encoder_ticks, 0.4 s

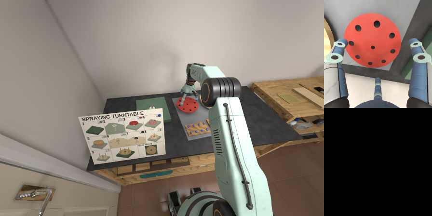R joints 7 52 53 1 67 -83, 645 -84 98, 1 0 -100, 25 97 0, 142, tips 0 -82 147, 71 41 147, -71 41 146. Torso joints 274. Base. Camera 51 198 692, 66 -10 -74, -14 -99 0
2131,2634,2651,2059,2814,1105,142,0,-82,147,71,41,147,-71,41,146,274,0,0,2048

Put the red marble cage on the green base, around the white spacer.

2149,2645,2630,2056,2824,1105,142,0,-82,147,71,41,147,-71,41,147,274,0,0,2048
